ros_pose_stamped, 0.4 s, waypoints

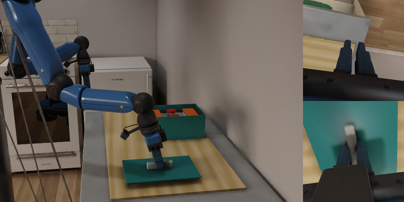R 546 -455 51, 24 0 -97, 1 -100 0, 16. L 299 268 150, 8 2 -100, 0 100 2, 13. Base. Camera 346 -1630 627, 14 95 -28, 99 -15 -1
right_pose: {position: {x: 0.5461, y: -0.4551, z: 0.0513}, orientation: {x: 0.993, y: 0.003, z: 0.121, w: 0.000}}
right_gripper: {position: 0.0155}
left_pose: {position: {x: 0.2994, y: 0.2682, z: 0.1500}, orientation: {x: -0.001, y: 0.999, z: 0.011, w: 0.039}}
left_gripper: {position: 0.0127}
base: {forward: 0.0000, left: 0.0000, turn_left: 0.000}

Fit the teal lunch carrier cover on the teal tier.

right_pose: {position: {x: 0.5542, y: -0.4286, z: 0.1257}, orientation: {x: 0.993, y: -0.001, z: 0.121, w: 0.001}}
right_gripper: {position: 0.0000}
left_pose: {position: {x: 0.2990, y: 0.2686, z: 0.1501}, orientation: {x: -0.001, y: 0.999, z: 0.011, w: 0.039}}
base: {forward: 0.0000, left: 0.0001, turn_left: 0.000}
